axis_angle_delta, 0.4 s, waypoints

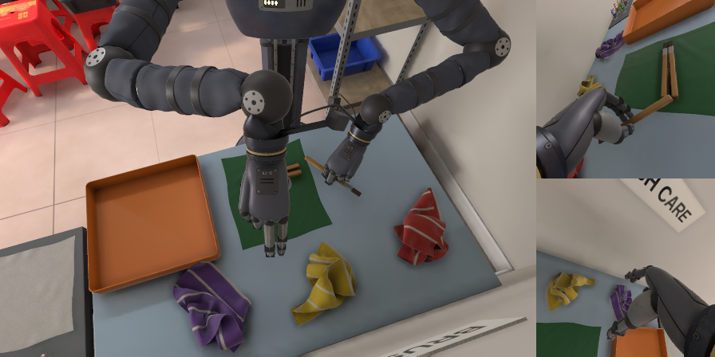R 611 -14 323, 0 0 -100, 100 0 0, 96, tips 15 -12 123, 24 105 124, 6 106 125, -10 40 66, -21 39 59. L 388 139 65, -1 0 -100, -79 61 1, 8, tips 15 -34 124, 24 -57 125, 6 -57 125, -10 -42 56, -22 -42 51. Base. Camera 797 -7 847, -45 -4 -89, -3 100 -3

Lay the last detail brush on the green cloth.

right position: 0.0 0.0 0.0; thumb: 0.0 0.0 0.0; index: 0.0 0.0 0.0; middle: -0.1 0.0 0.0; ring: 0.0 0.0 0.0; little: 0.0 0.0 0.0
left position: -0.6 -7.7 0.1; rotation: -0.01 -0.01 1.00 25.4; gripper: 0.0; thumb: 0.1 -1.3 -0.4; index: -0.2 0.6 -0.2; middle: 0.0 0.7 -0.3; ring: 0.0 0.0 0.0; little: 0.0 0.0 0.0
